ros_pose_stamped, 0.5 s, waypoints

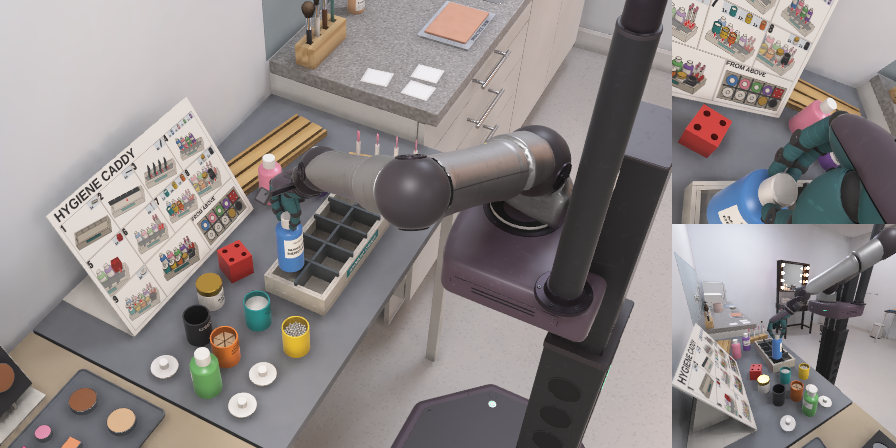R 484 95 198, 0 0 -100, 87 -50 0, 21, tips 15 28 124, 24 63 125, 6 63 125, -10 42 56, -22 41 51. Base. Camera -170 1067 1357, 35 -61 -71, -87 -49 0
pose: {position: {x: 0.4843, y: 0.0947, z: 0.1984}, orientation: {x: 0.866, y: 0.499, z: -0.001, w: 0.000}}
gripper: {position: 0.0207}
thumb: {thumb_x: 0.0150, thumb_y: 0.0276, thumb_z: 0.1240}
index: {index_x: 0.0237, index_y: 0.0632, index_z: 0.1252}
middle: {middle_x: 0.0063, middle_y: 0.0635, middle_z: 0.1252}
ring: {ring_x: -0.0101, ring_y: 0.0421, ring_z: 0.0564}
little: {little_x: -0.0217, little_y: 0.0414, little_z: 0.0513}
base: {forward: 0.0000, left: 0.0000, turn_left: 0.000}

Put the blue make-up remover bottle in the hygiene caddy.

pose: {position: {x: 0.4861, y: 0.0948, z: 0.1895}, orientation: {x: 0.866, y: 0.499, z: 0.002, w: 0.001}}
gripper: {position: 0.0058}
thumb: {thumb_x: 0.0159, thumb_y: 0.0409, thumb_z: 0.1204}
index: {index_x: 0.0226, index_y: 0.0569, index_z: 0.1240}
middle: {middle_x: 0.0059, middle_y: 0.0570, middle_z: 0.1231}
ring: {ring_x: -0.0105, ring_y: 0.0416, ring_z: 0.0569}
little: {little_x: -0.0210, little_y: 0.0405, little_z: 0.0520}
base: {forward: -0.0001, left: -0.0001, turn_left: 0.000}
